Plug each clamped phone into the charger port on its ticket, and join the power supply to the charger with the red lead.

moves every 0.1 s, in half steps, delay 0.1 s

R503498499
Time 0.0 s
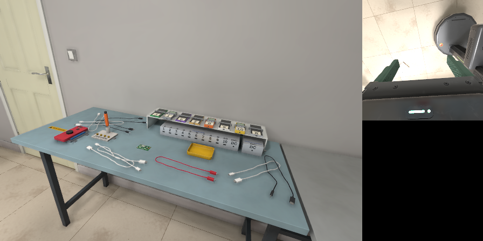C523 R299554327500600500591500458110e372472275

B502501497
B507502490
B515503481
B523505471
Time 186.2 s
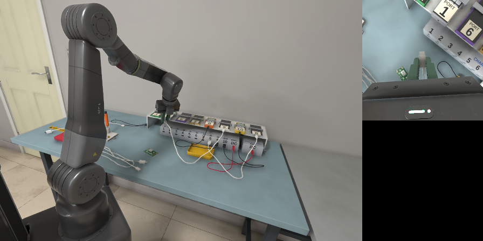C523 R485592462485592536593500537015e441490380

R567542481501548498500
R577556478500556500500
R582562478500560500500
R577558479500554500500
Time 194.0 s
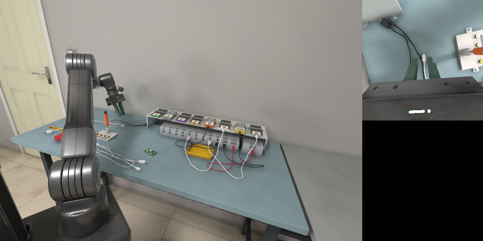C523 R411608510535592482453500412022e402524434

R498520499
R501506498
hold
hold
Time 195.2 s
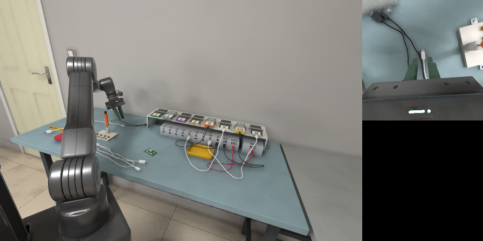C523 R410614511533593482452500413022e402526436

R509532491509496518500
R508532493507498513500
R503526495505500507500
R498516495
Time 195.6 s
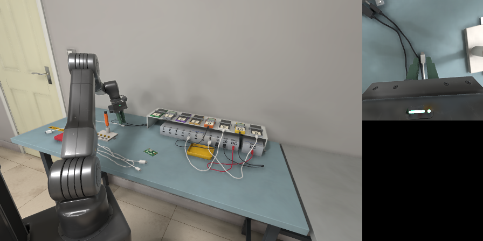C523 R412620509523596488454500411017e405523434

R498508495
R498502492
R496500491
R496498491
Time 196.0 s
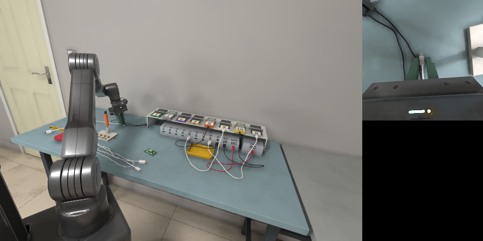C523 R412623508522597489453500411017e405523434

R496498491
R498498490
R498498492
R498502495
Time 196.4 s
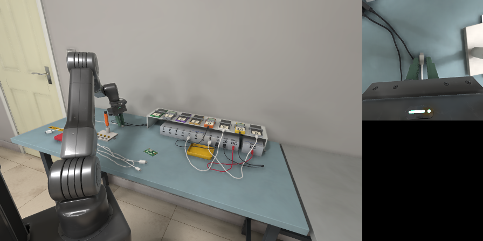C523 R411623507522597489453500411017e405522433

R499506497
hold
hold
R501498498500500500483
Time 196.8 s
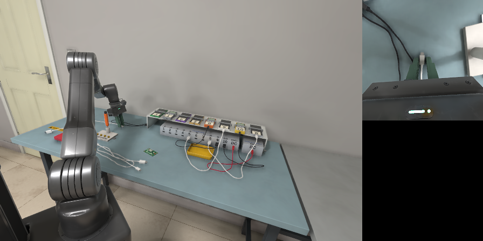C523 R411624506522597488453500411017e405522433

hold
hold
hold
hold
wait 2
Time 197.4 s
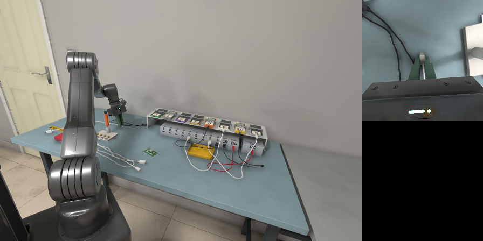C523 R411624506522597488453500411010e405522433

hold
R501484498
R502466496500498500500
R508452493500492500500
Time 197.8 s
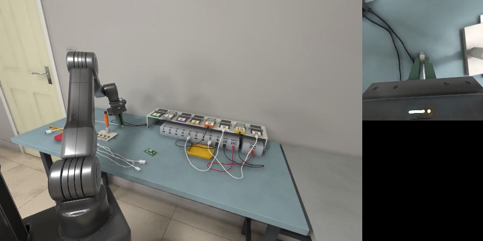C523 R411622506522597488454500411010e405521432

R516448491500484500500
R531446485500470500500
R541444479500458500500
R552438473500448500500
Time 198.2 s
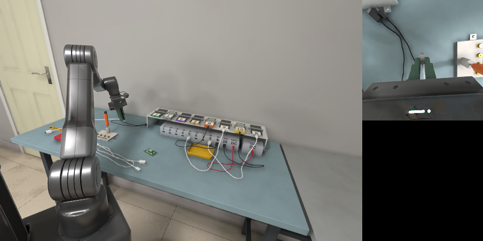C523 R416611504524597492469500405010e407515427

R559432470500442500500
R565434467500438500500
R565440467498436499500
R562454469498438499500
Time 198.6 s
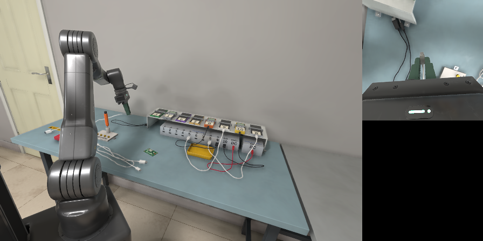C523 R428597498524597503512500401010e414504413

R556466471500442500500
R547478475500452500500
R538486479500462500500
R528494485500472500500
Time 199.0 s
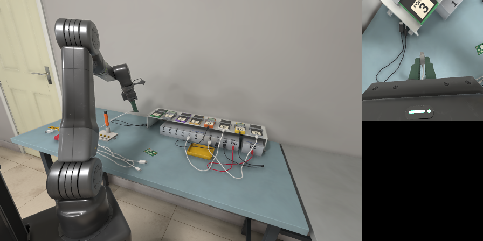C523 R440591492521597512550500413010e421497402

R520498488500482500500
R514498491501486498500
R514498491500486500500
R522500489500478500500
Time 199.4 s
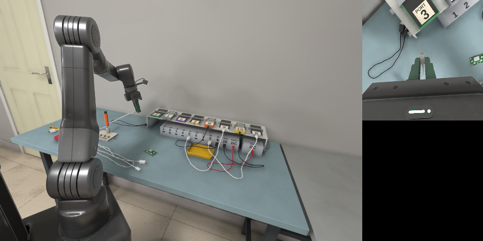C523 R444591490520597515562500421010e423495398

R532502483500470500500
R542504477500458500500
R550508474500450500500
R551518477500452500500
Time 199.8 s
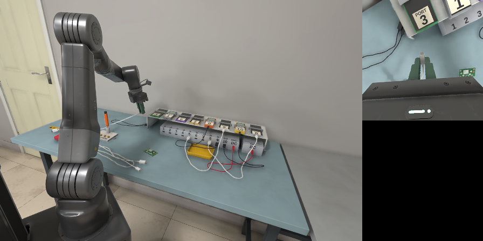C523 R451591487515597520580500440010e426494395

R545526483500458500500
R538532502500468500500
R532530521500478500500
R522522527
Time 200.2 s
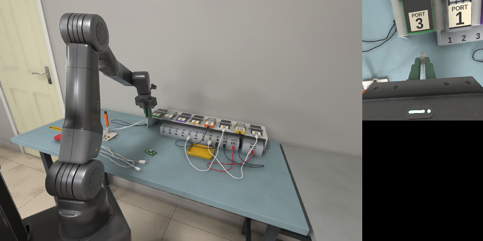C523 R460597486509597523593500464010e430494395

R513514523
R506506514
R503502506
hold
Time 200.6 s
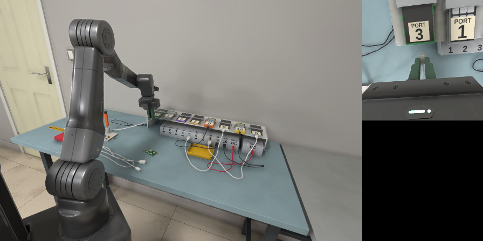C523 R463600490508597523594500467010e432497401

R500498500
R501498498500498500500
hold
hold
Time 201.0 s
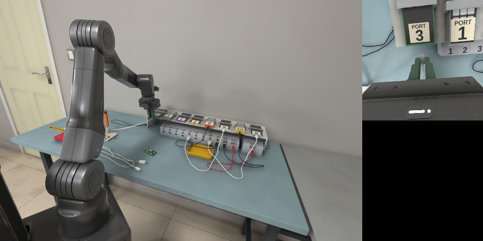C523 R463601491508597523595500468010e432497401

hold
hold
R499498497
hold
hold
R499498497
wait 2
R502500505
R504500514503500499500
